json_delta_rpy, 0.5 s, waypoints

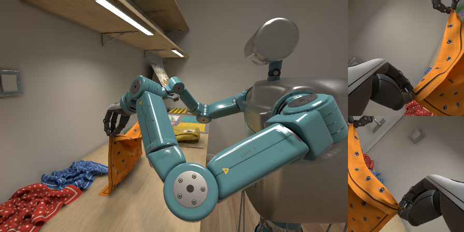R 625 -143 1029, 35 1 -94, 86 41 32, 0, tips 15 43 122, 21 56 124, 4 57 124. L 625 144 1029, 35 -1 -94, -83 47 -31, 0, tips 16 -43 122, 21 -56 124, 4 -55 124. Base. Camera 308 655 1220, 20 -96 -22, -98 -20 1

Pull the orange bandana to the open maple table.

{"right": {"position": {"x": -144.2, "y": 0.1, "z": -140.0}, "rotation": {"roll": -0.2, "pitch": 14.8, "yaw": -0.2}, "thumb": {"thumb_x": 0.5, "thumb_y": 5.3, "thumb_z": -1.9}, "index": {"index_x": -0.4, "index_y": -5.4, "index_z": -2.0}, "middle": {"middle_x": 0.0, "middle_y": -0.8, "middle_z": -0.3}}, "left": {"position": {"x": -145.0, "y": -0.6, "z": -139.9}, "rotation": {"roll": 0.1, "pitch": 14.6, "yaw": 0.0}, "thumb": {"thumb_x": 1.1, "thumb_y": -5.6, "thumb_z": -2.0}, "index": {"index_x": -0.5, "index_y": 5.9, "index_z": -2.1}, "middle": {"middle_x": 0.0, "middle_y": 1.0, "middle_z": 0.0}}, "base": {"forward": 0.2, "left": -0.2, "turn_left": 0.0}}
